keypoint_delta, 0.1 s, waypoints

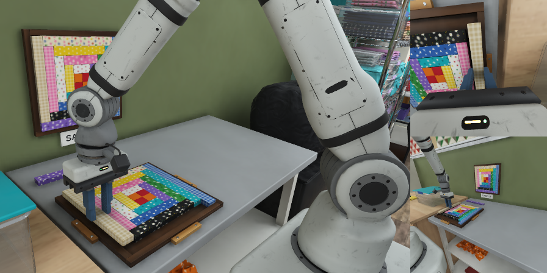R -180 389 519, 0 100 0, -64 0 -77, 24. Base. Camera 434, 4 37 93, 100 -9 0

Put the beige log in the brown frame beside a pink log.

R501504500498500497503500504 B500500500
